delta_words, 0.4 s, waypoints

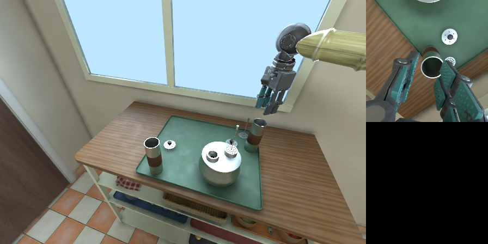R 321 329 511, 0 100 0, -28 0 96, 36. Base. Camera 602, 0 62 78, 100 0 0

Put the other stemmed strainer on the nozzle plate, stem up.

R right 28 down 93 away 123 tipaway 0 B500500500
